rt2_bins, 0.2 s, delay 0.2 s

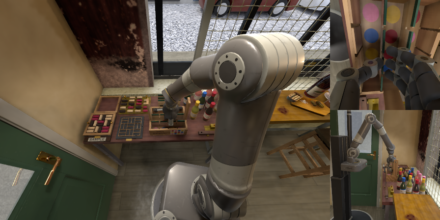R 457 217 962, 12 2 -99, 97 21 12, 3, tips 0 -15 175, 30 11 177, 0 11 177, -30 10 177. Base. Camera 13 170 1663, 59 11 -80, 18 -98 0

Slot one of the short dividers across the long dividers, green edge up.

0 158 136 134 127 132 128 240 128 127 129 128 130 129 128 129 129 128 129 129 128 128 128
